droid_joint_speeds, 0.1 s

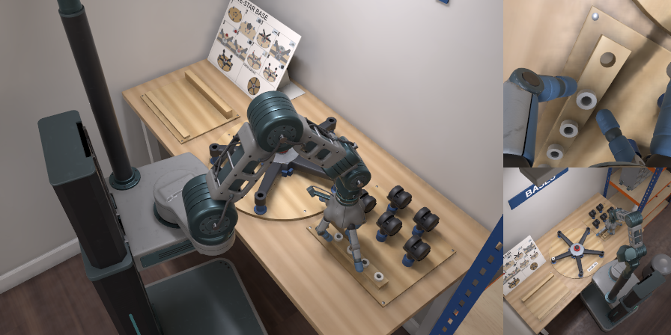R joints 79 -70 27 116 0 37 -1, 441 -214 37, 0 0 -100, 99 -13 0, 39, tips 0 -29 157, 124 0 138, 0 29 157, -124 0 138. Torso joints 585. Base. Camera -83 -820 1130, 27 63 -73, 91 -41 -1

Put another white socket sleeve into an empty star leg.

[0.00, 0.00, 0.01, 0.01, 0.00, -0.02, 0.00, 0.76, 0.000, 0.000, 0.000, 0.000, 0.000, 0.000, 0.000, 0.000, 0.000, 0.000, 0.000, 0.000, 0.000, 0.000, 0.000, 0.00]
